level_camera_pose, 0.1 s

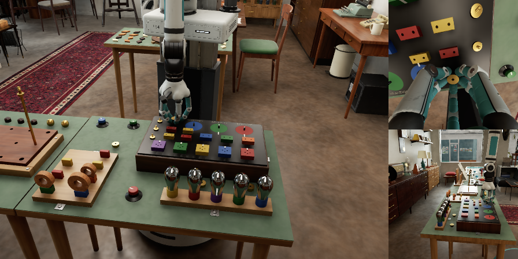R -55 539 949, 0 100 0, -32 0 95, 23, tips 0 -20 147, 18 -6 147, 11 15 147, -11 16 147, -19 -7 147. Base. Camera 633, 2 53 85, 100 -3 0
R486635487500600500468500595023t500500500i500500500m500500500r500500500l500500500 B500500500

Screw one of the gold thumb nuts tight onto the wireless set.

R486635488500600500437500578029t500495499i505498499m503504500r498504500l495499499
